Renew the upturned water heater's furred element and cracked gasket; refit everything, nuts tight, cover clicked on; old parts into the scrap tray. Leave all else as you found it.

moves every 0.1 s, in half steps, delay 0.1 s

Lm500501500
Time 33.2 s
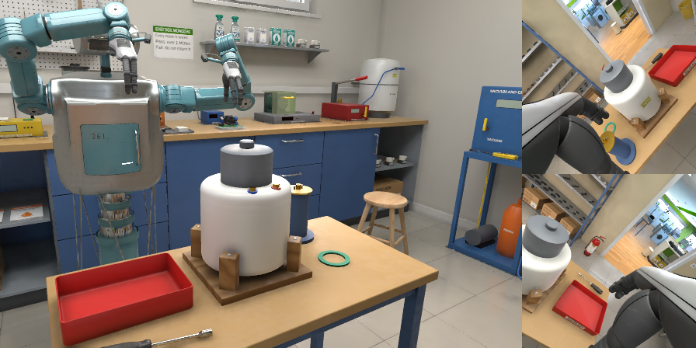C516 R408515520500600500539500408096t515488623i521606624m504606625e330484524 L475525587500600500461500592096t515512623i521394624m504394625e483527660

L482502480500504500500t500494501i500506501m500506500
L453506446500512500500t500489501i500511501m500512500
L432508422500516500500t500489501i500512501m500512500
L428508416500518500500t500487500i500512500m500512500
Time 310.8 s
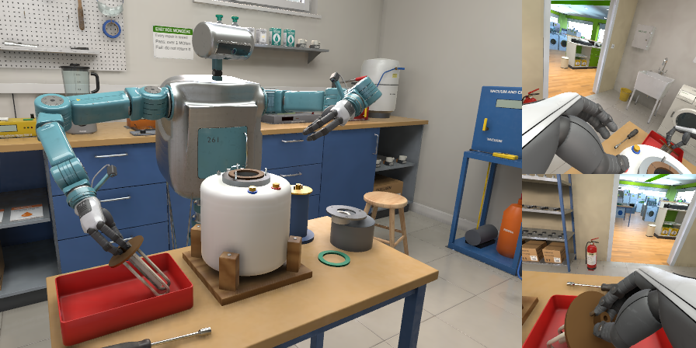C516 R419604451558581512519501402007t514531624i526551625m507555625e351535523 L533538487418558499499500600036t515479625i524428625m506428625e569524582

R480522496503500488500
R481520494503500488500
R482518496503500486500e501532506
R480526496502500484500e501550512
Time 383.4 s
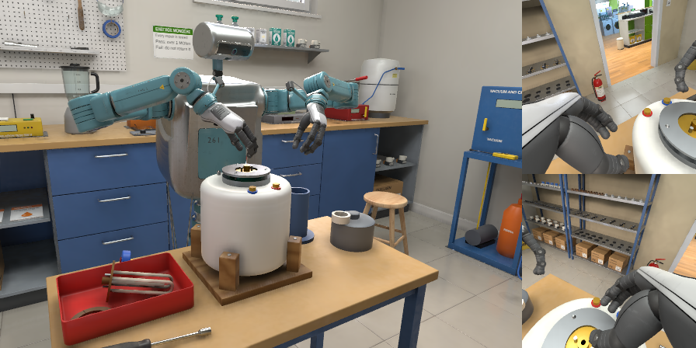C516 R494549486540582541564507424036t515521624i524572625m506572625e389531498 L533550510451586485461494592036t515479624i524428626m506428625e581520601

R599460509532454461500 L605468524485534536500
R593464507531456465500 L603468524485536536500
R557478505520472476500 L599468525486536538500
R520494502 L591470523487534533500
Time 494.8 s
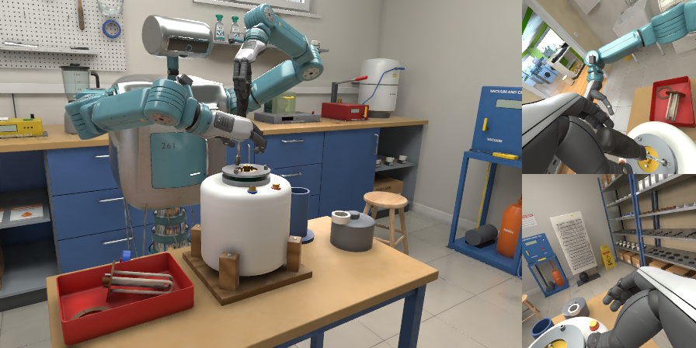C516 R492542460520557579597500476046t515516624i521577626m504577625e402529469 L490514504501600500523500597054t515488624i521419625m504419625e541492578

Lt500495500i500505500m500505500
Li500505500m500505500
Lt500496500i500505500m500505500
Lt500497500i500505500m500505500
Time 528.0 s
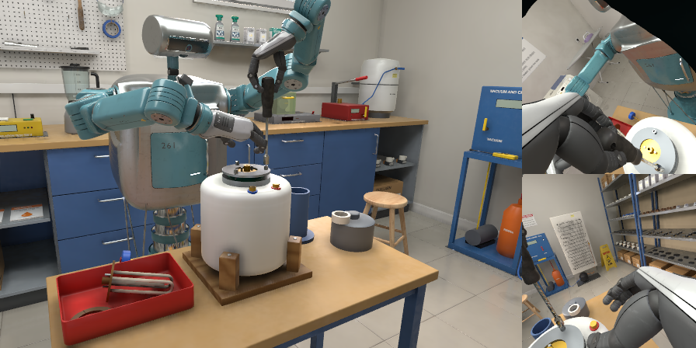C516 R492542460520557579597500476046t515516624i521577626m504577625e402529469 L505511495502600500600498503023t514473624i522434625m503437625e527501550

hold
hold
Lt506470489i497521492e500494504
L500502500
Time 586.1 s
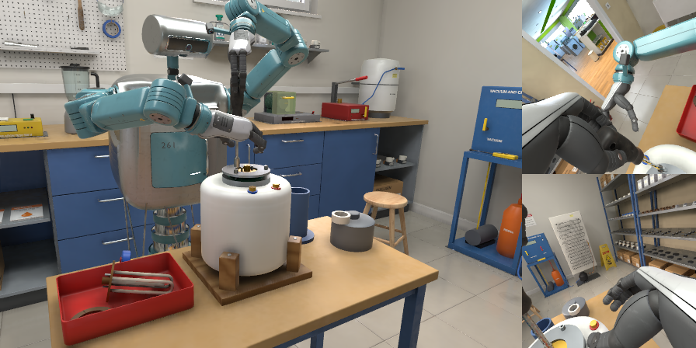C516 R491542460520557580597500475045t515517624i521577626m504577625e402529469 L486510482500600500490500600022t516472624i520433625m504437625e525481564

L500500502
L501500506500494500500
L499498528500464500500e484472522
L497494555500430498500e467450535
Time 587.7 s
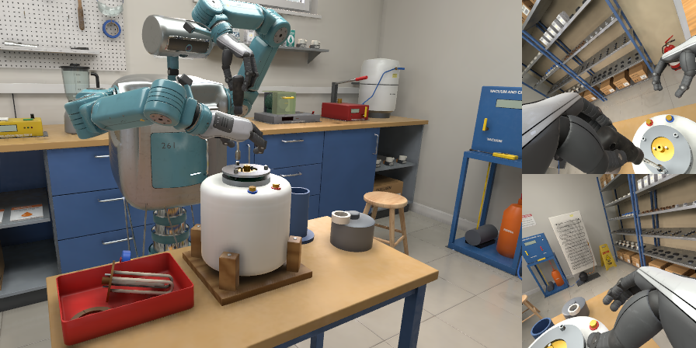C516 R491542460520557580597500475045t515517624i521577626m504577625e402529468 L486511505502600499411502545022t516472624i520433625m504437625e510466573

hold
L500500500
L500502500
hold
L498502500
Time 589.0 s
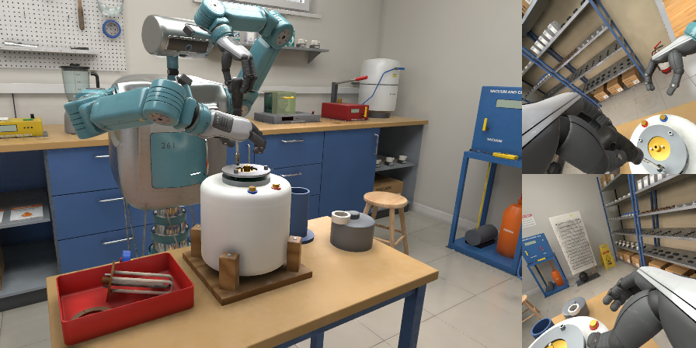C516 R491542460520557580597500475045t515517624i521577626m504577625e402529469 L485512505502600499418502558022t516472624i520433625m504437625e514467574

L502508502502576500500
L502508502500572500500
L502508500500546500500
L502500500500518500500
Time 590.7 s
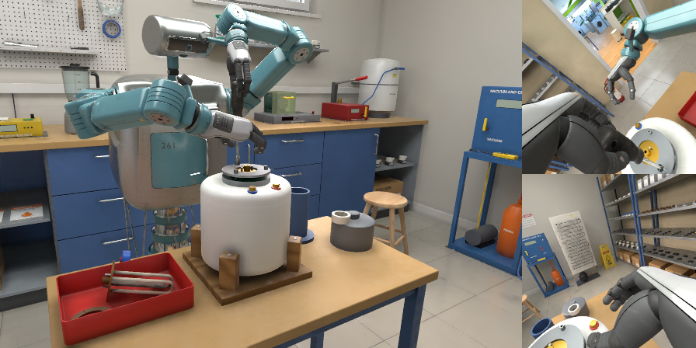C516 R491542460520557580597500475045t515517624i521577626m504577625e402529468 L486515505501600498464502593030t518476624i520429625m504433625e530478578

L506502501487494529500t498500500i501501500
L513504505475486557500i501503500e561552554
L517504506468482569500e569568572
L513504507468484567500t500498500m500502500e559572567
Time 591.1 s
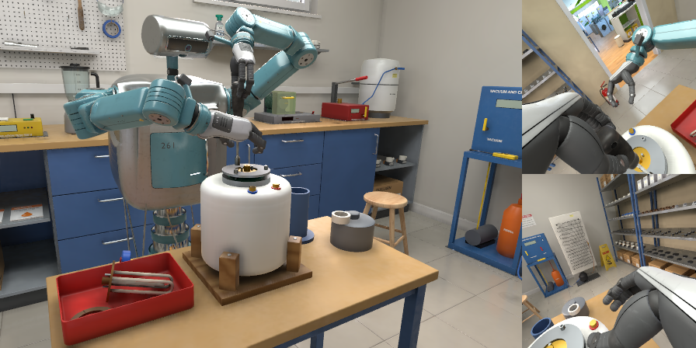C516 R491542459520557580597500475045t515517624i521577626m504577625e402529468 L486515505481598489459502591035t515478624i521427625m504428625e537484583

L506504503480490544500t500496500i500504500m500504500e536550545
Li500504500
Lt500497500i500504500m500504500
Lt500497500i500504500m500504500
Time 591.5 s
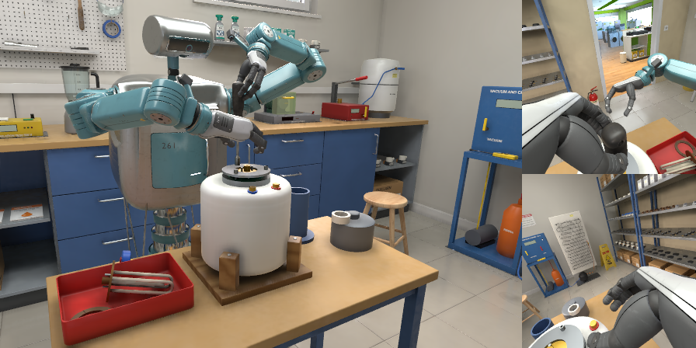C516 R491542460520557579597500475045t515517624i521577626m504577625e402529468 L487515506452584474452500588029t515475624i521431625m504432625e545494593

Lt500502500i500499500m500504500
Lm500504500
Lm500501500
Lt502478494i499514496m500505498
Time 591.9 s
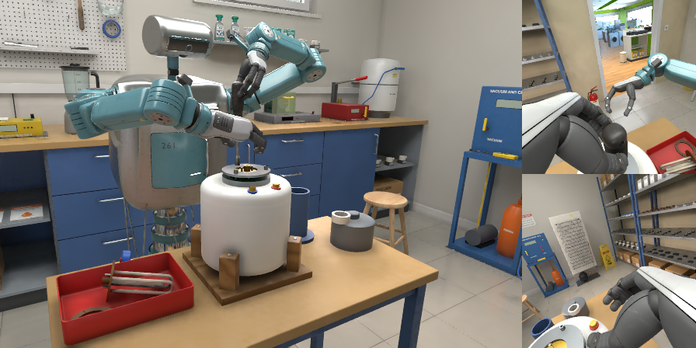C516 R491542460520557580597500475045t515517624i521577626m504577625e402529468 L487515506452584474452500588028t515477624i521432625m504435625e545494593

Lt504461485i499526491m500509496
Lt503469490i499520494
L500496500t503471489i499520493m500510495
L500492498500504500500t503466486i499524491m501512495
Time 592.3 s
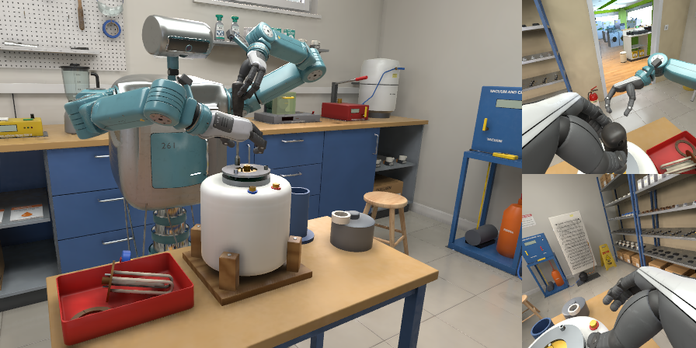C516 R491542460520557580597500475045t515517624i521577626m504577625e402529468 L487515506453584474452500588022t516473624i521434625m504436625e545494593

L502492498500520500500t504463483i499526489m501513494
L502492496498540500500t505458479i499529487m501515493
L504492496498554500500t506454475i499532485m500516492
L501492494500560500500t506450470i500535482m501517491
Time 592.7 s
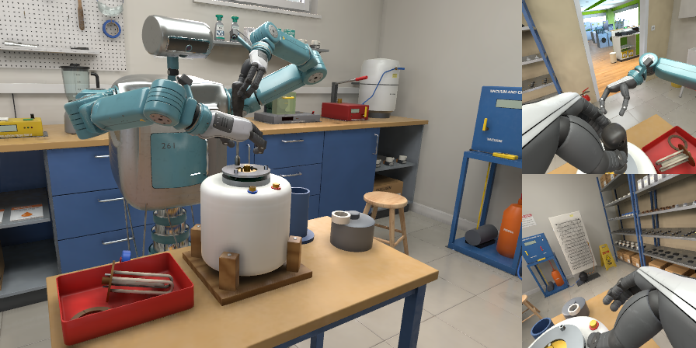C516 R491542460520557580597500475045t515517624i521577626m504577625e402529468 L487515505450584481465500594022t516473624i519434625m504437624e547497592

L499492494500562502500i499534483m501516492
L498492496500560502500t503449469
L498490500498540502500m501513494
L494488503
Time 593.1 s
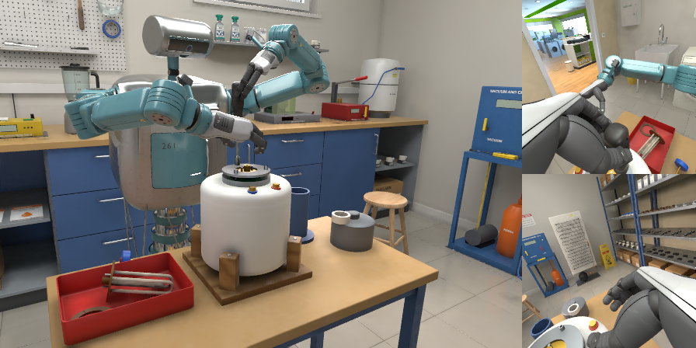C516 R492542459520557580597501475045t515517624i521577626m504577625e402529468 L487515505446584502505500600022t524475625i520436624m504440623e549504586

L494488505502508502500t495447469m501511496
Lt499447468m501512494
hold
Lt498470489i500518494m501507497
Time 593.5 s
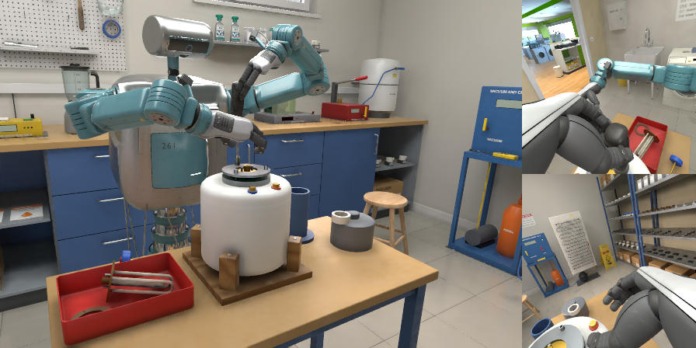C516 R492542459520557580597501475045t515517624i521577626m504577625e402529468 L487515504447585504511502599022t525475624i520435624m504440623e549505585

Lt499500500i500501500m500501500
Lt499501500i500499500m500499500
Lt499501500i501499500m500498500
Lt500502500i500498500m500498500
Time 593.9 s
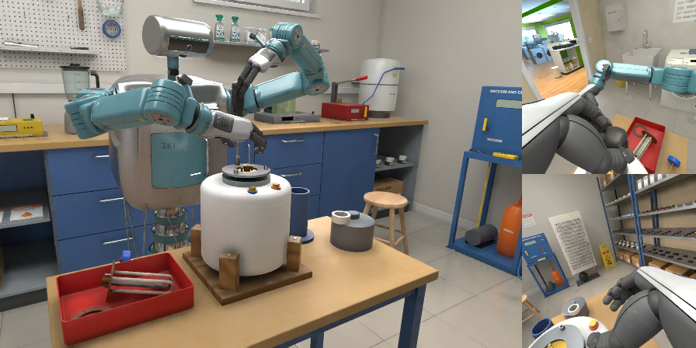C516 R491542460520557580597500475045t515517624i521577626m504577625e402529468 L486514505446584505512502599025t525476625i520434625m504439623e549505584

Lt500503500i500497500m500497500
Lt496506500i500493501m500492501
Lt493503500i501494501
Lt492500500
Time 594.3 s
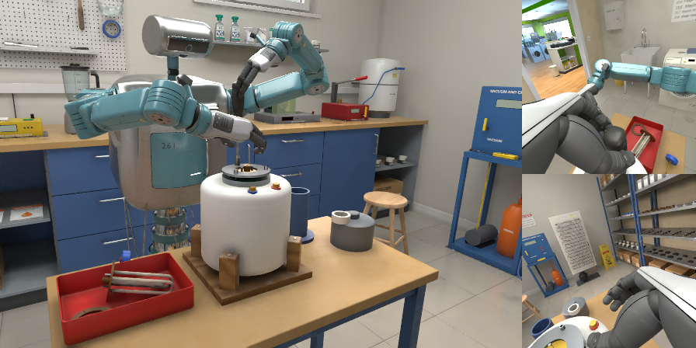C516 R491542460520557580597500475045t515517624i521577626m504577625e402529468 L487514505446584507513501599034t524480625i520429625m504434624e549505583

Lt494498500i501500500m500497501
L496502502504484482500t496497500i501502500e486462505
L490502503509456451500
L486500503513434428500i500501500
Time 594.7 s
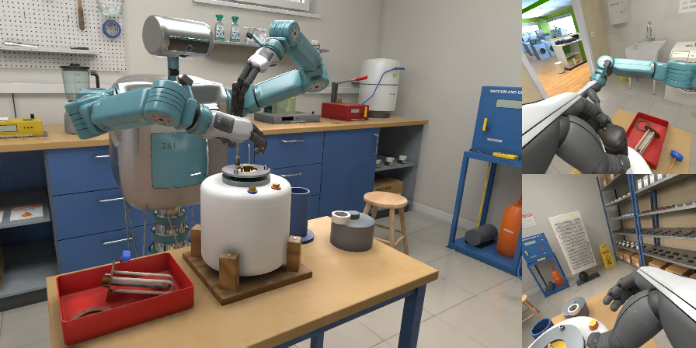C516 R492542459520557580597501475045t515517624i521577626m504577625e402529468 L487514505454588505505497600035t516479625i521428625m504429625e548502584

L486500499513426422500
L492500499508440437500t500494500i500505500m501504500
L498498498503468466500
Lt500494500i500505500m500505500
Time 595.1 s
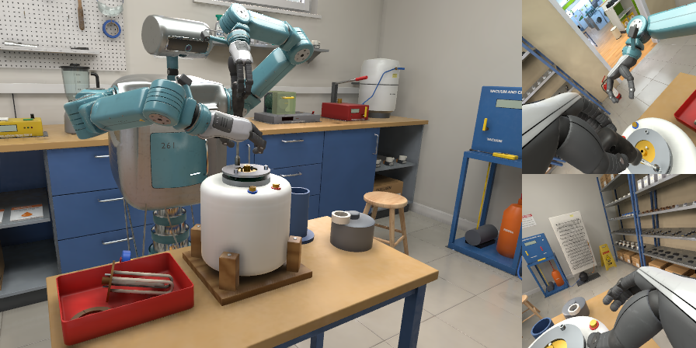C516 R491542459520557580597500475045t515517624i521577626m504577625e402529469 L486515505499600500460500591030t516476625i521431625m504431625e531479579

L502500502t500499500i500501500m500504501
Lm500504500
Lm500505500
Lt500491498i500505499m500502499
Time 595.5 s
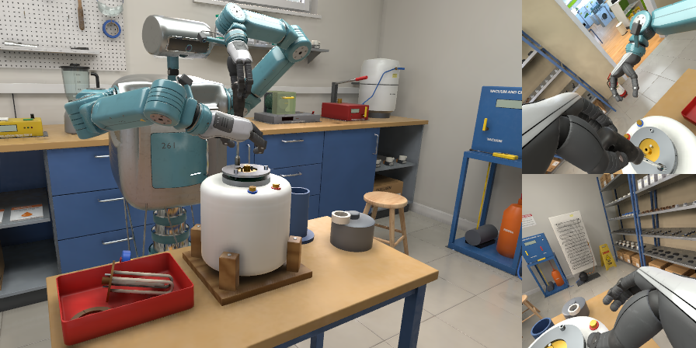C516 R491542460520557580597500475045t515517624i521577626m504577625e402529468 L486515505501600500458500591026t515475625i521432626m504435626e529477578

Lt501478493i499513496m500505497
Lt503467488i499520493m500508496
Lt504465486i499522492m500511495
L500496500i499522492
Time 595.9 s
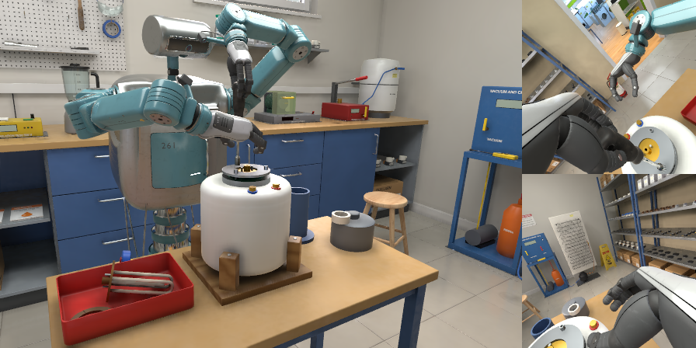C516 R491542460520557580597500475045t515517624i521577626m504577625e402529468 L486515505501600500458500591022t515472624i521433625m504436625e529477578

L500488500
L500480500
L498476500
L498482500
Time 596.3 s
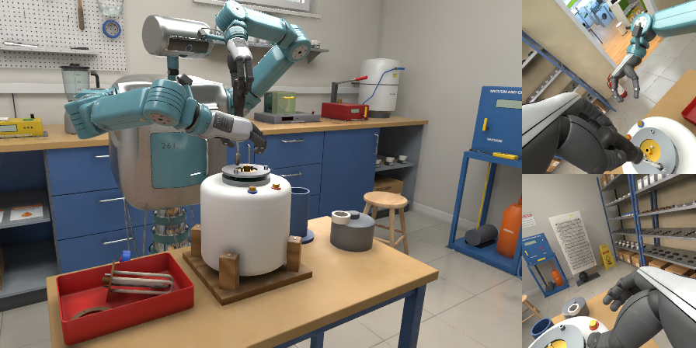C516 R491542460520557580597500475045t515517624i521577626m504577625e402529468 L486512505500600500458500591022t515471624i521433625m503436625e528477578

hold
hold
hold
L525496486500492500500e500498502
L549492471500486498500e502502498
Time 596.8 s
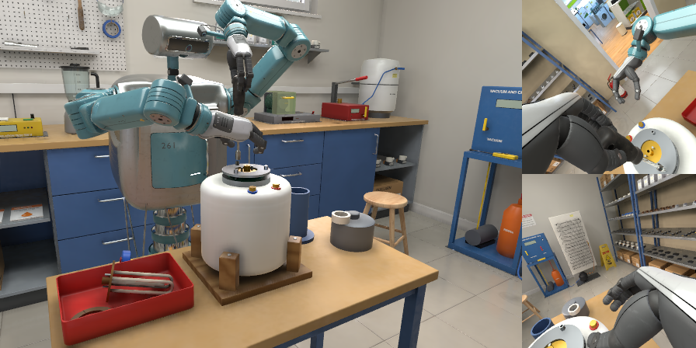C516 R491542460520557580597500475045t515517624i521577626m504577625e402529468 L486511505500600500458500591022t515471624i521433625m503436625e528476578

L561492464498482498500e501504494
L559494466498482498500t503467487i500523492
L551494471500484498500
L544496476500488496500
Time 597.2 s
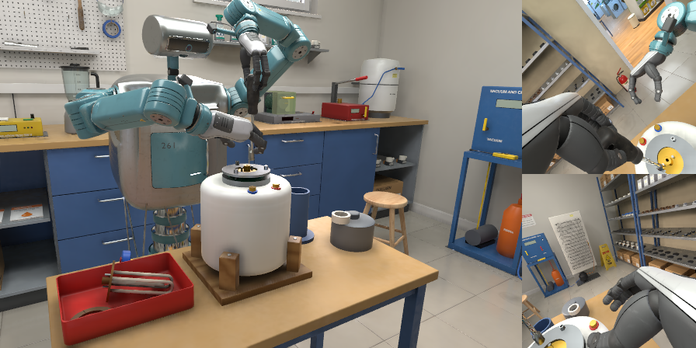C516 R492542460520557580597501475045t515517624i521577626m504577625e402529468 L497509498501600499448501585022t515472624i521433625m503436625e528477577

L533500483500492498500
L521502488500494498500
L510504495
L502506498
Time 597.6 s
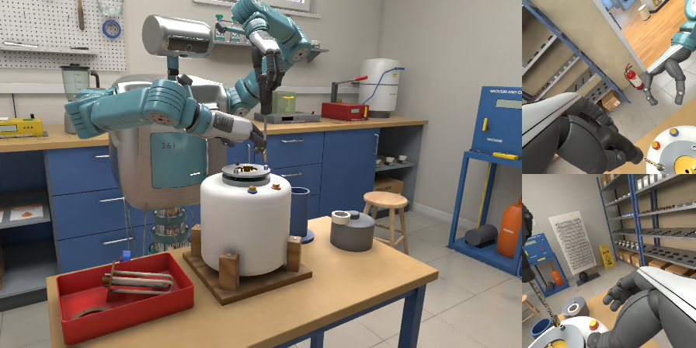C516 R491542460520557580597500475045t515517624i521577626m504577625e402529468 L504509494503600500442502582022t514472624i523434625m503436625e528478575

L500508500
L500508500
hold
Lt506467487m501511496
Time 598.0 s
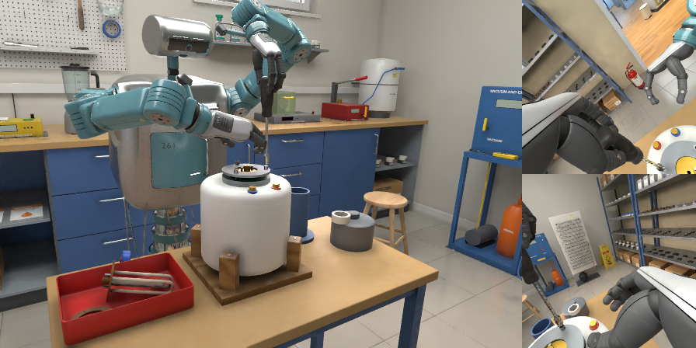C516 R491542460520557580597500475045t515517624i521577626m504577625e402529468 L505511494503600500442502581022t514472624i523434625m503436625e529478574

hold
hold
L500502500
L500506500
